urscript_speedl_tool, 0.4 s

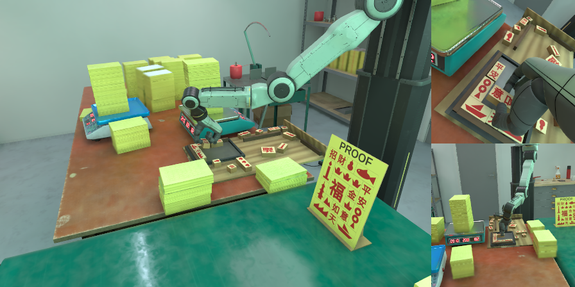R -71 602 1219, -28 96 6, 88 23 41, 13, tips 23 34 129, 23 77 131, 8 54 76, -13 52 68. Base. Camera 1439, -2 44 90, 100 4 0

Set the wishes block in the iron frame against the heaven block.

speedl(in_tool([-0.007, 0.007, 0.038, 0.13, -0.01, -0.02]), a=5)
rq_move(255)
set_thumb([0.000, 0.000, 0.000])
set_index([0.000, 0.000, 0.000])
set_middle([0.000, 0.000, 0.000])
set_ring([0.000, 0.000, 0.000])
set_base([0.000, 0.000, 0.000])
